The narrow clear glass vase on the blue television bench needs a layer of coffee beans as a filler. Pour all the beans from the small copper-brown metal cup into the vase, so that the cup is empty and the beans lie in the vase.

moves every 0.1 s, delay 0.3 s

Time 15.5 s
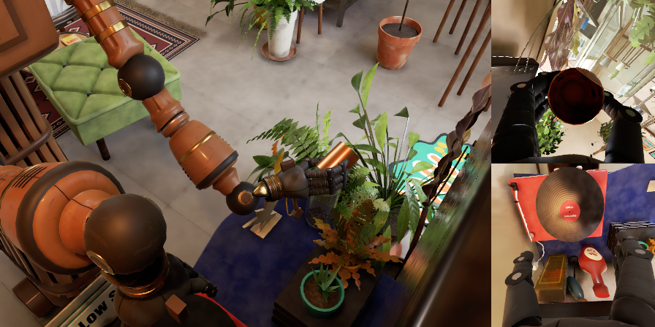C550 R474649298500600500561500579126t500425645i523574647m500574647r477574647e403618338 L554690403593495536469542585055t500539645i523477647m500466646r477468646e445643425

hold
hold
L501498502496499503500
L503496504491499507500
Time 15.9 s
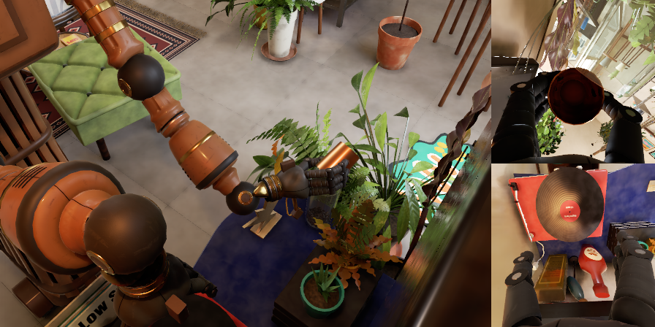C550 R474649298500600500561500579126t500425645i523574647m500574647r477574647e403618338 L554691403593495536469542585055t500539645i523477647m500466646r477468646e445643425

L502494503487498511500
L499493501484498514500
L494491495481498515500
L489491491480497517500
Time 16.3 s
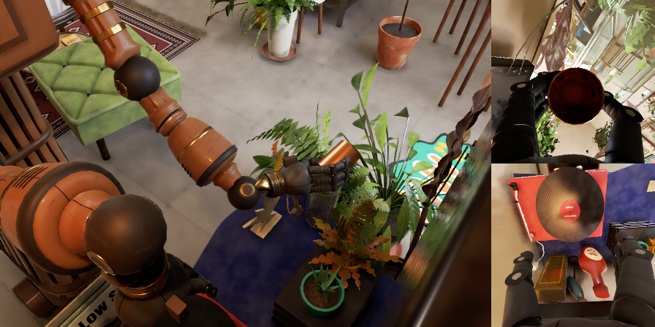C550 R474649298500600500561500579126t500425645i523574647m500574647r477574647e403618338 L554690404592509538462548579055t500539645i523477647m500466646r477468646e440647430

L483491486479497518500
L478493481479497518500
L473495477479497518500
L468497475478496518500
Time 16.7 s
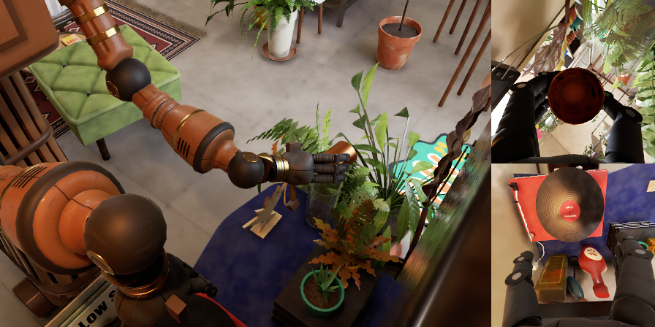C550 R474649298500600500561500579126t500425645i523574647m500574647r477574647e403618338 L548687399582547532444559558055t500539645i523477647m500466646r477468646e434651433

L464499472478496519500
L462502471479497519500
L460506471479497518500
L459509472480496518500
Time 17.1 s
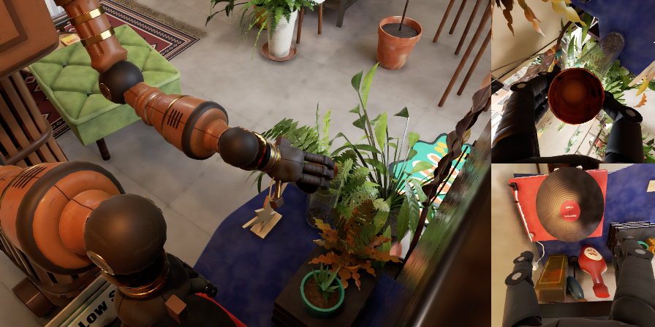C550 R474649298500600500561500579126t500425645i523574647m500574647r477574647e403618338 L536686389567572518428557538055t500539645i523477647m500466646r477468646e430652432

L459513473480496518500
L459516474480496518500
L460521476480496518500
L461525477479497518500
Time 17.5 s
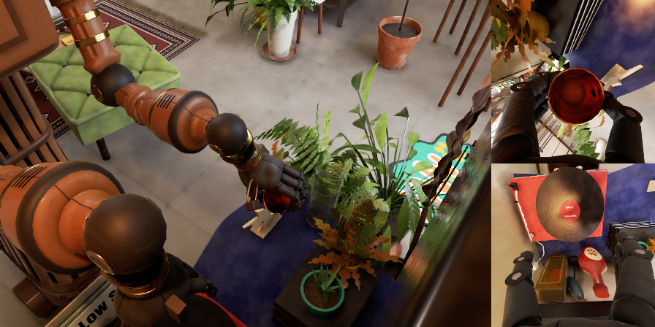C550 R474649298500600500561500579126t500425645i523574647m500574647r477574647e403618338 L518690376545589494413545518055t500539645i523477647m500466646r477468646e425653431

L463530480479497519500
L465533483479496519500
L468538486480496517500
L471543488483497515500
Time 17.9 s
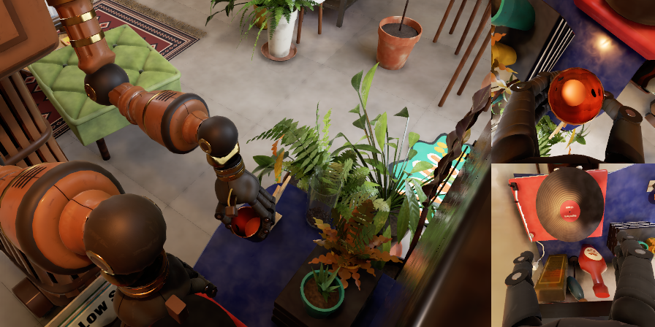C550 R474649298500600500561500579126t500425645i523574647m500574647r477574647e403618338 L500701364521592467403524504055t500539645i523477647m500466646r477468646e421656436

L477543492488498511500
L483540496494499506500
L489532498497499503500
L494524499
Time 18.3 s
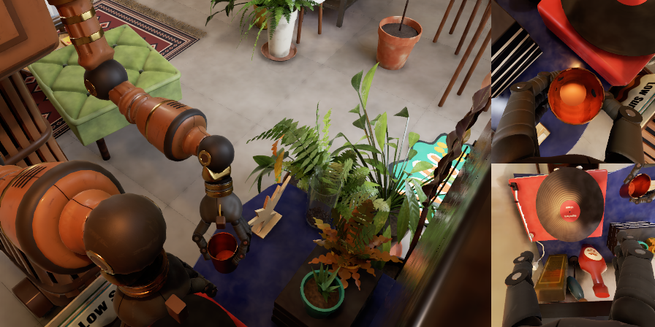C550 R474649298500600500561500579126t500425645i523574647m500574647r477574647e403618338 L486720358503583444400502496055t500539645i523477647m500466646r477468646e418657442

L498517500
L499513500
L499507501
L499502501
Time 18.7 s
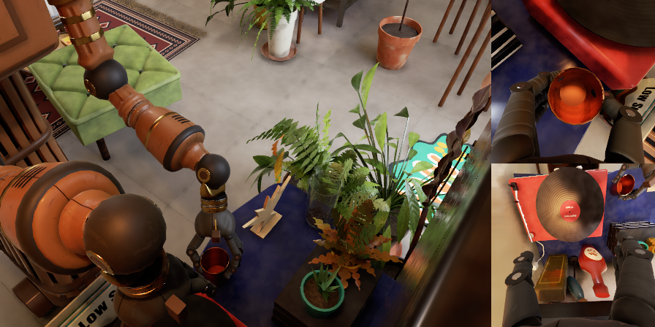C550 R474649298500600500561500579126t500425645i523574647m500574647r477574647e403618338 L484730357502582443400500496055t500539645i523477647m500466646r477468646e419657442

hold
hold
hold
Lt500491499i500504499m500505500
Lt500496500i500502500m500502500r500502500
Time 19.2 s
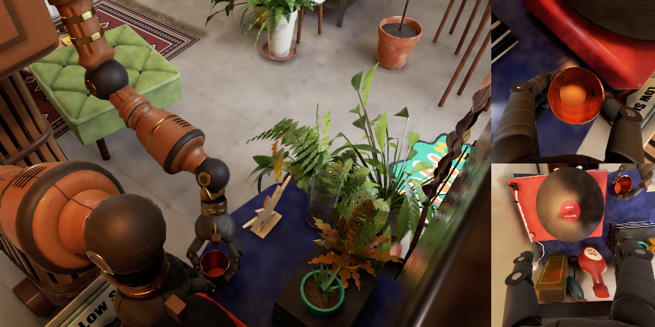C550 R474649298500600500561500579126t500425645i523574647m500574647r477574647e403618338 L484731357502582443400500496055t500539645i523476647m500466646r477468646e419657441

Lt500501500i500499500m500499500r500499500
Lt500502500i500498500m500498500r500498500
Lt500503500i500497500m500497500r500497500
L500500500t500504500i500496500m500496500r500496500
Lt500510500i500483500m500490500r500489500
Lt500517500i500473500m500483500r500481500
Li500475499m500484500r500483500
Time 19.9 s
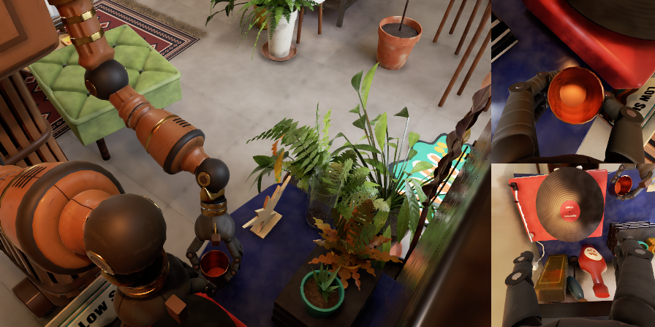C550 R474649298500600500561500579126t500425645i523574647m500574647r477574647e403618338 L484731357502582443400500496063t500543645i523472647m500462646r477464646e419657441

Lt500508500
Lr500495500
hold
Li500499500
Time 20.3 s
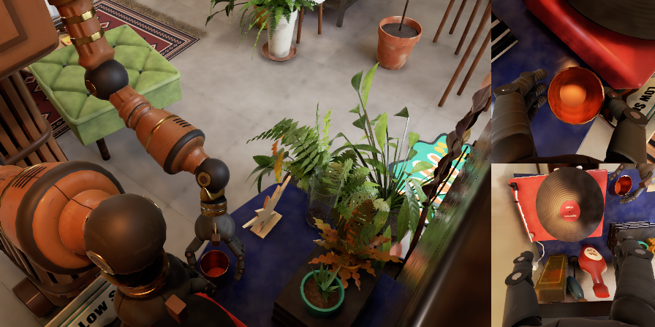C550 R474649298500600500561500579126t500425645i523574647m500574647r477574647e403618338 L484731357502582443400500496093t500557645i523447647m500446647r477447647e419657441

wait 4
L500492501
L500483502
L500473503
L500465504
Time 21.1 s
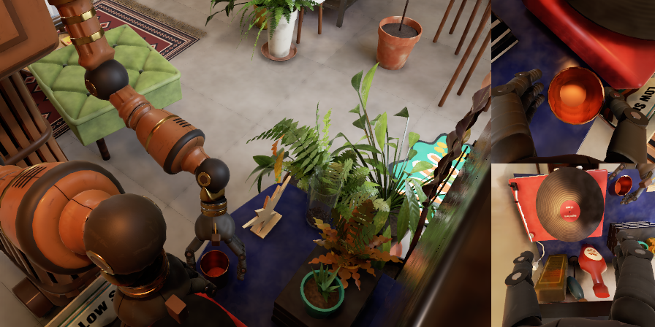C550 R474649298500600500561500579126t500425645i523574647m500574647r477574647e403618338 L484730357502582443400500496094t500557645i523445646m500445647r477445647e418657442

L499460504
L499458504
L500460503
L500464503
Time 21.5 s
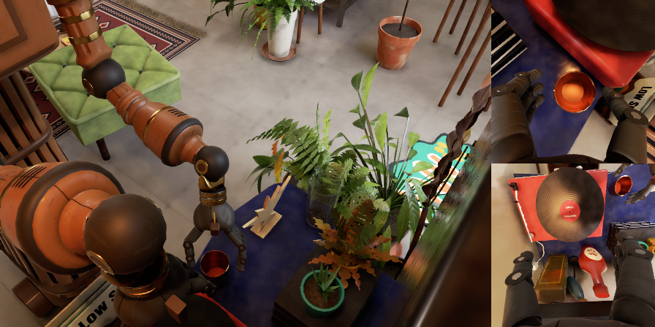C550 R474649298500600500561500579126t500425645i523574647m500574647r477574647e403618338 L484715359503582443400500495094t500557645i523445646m500445647r477445647e415658445

L500471502
L500480501
L500489500
L500496500
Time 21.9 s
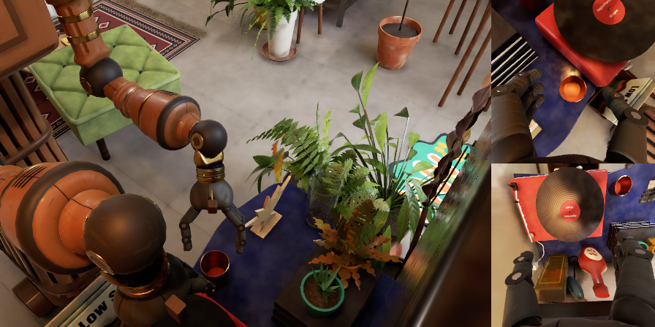C550 R474649298500600500561500579126t500425645i523574647m500574647r477574647e403618338 L484701360503582443400500495094t500557645i523445646m500445647r477445647e414658446

hold
hold
hold
hold
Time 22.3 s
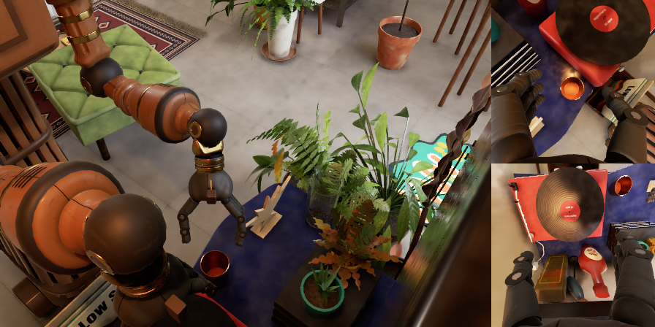C550 R474649298500600500561500579126t500425645i523574647m500574647r477574647e403618338 L484697360502582443400500495094t500557645i523445646m500445647r477445647e415658445

hold
hold
hold
hold
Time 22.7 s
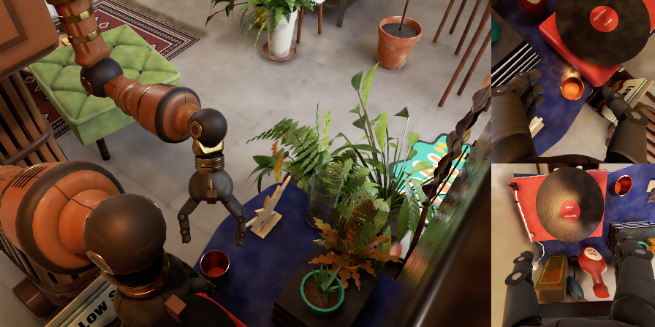C550 R474649298500600500561500579126t500425645i523574647m500574647r477574647e403618338 L484697360502582443400500496094t500557645i523445646m500445647r477445647e415658445

hold
hold
hold
hold
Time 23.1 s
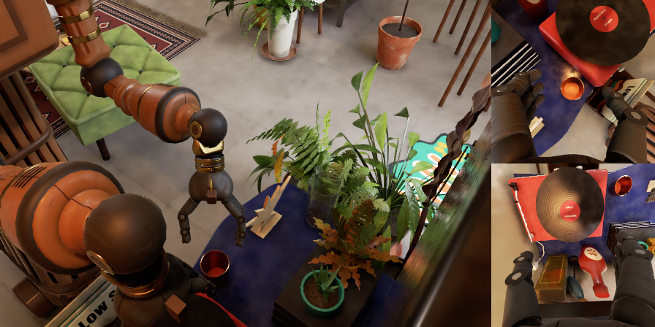C550 R474649298500600500561500579126t500425645i523574647m500574647r477574647e403618338 L484697360502582443400500496094t500557645i523445646m500445647r477445647e415658445

done
